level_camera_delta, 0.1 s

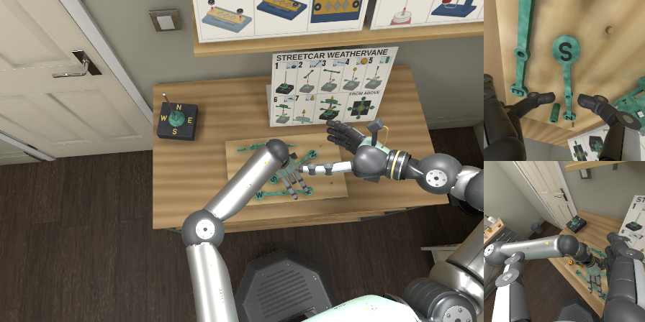R 178 648 224, -80 47 38, 57 35 75, 126, tips 0 -75 145, 23 74 147, 0 74 147, -23 74 147. L 163 1057 283, 30 95 4, -42 10 90, 31, tips 0 28 128, 23 -103 129, 0 -21 131, -23 -100 131. Base. Camera 1960, -1 96 29, 100 1 0

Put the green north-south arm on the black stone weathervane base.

R500500500500500500500 L500500500500500500494t500495501i500500500m500501500r500498498 B500500500
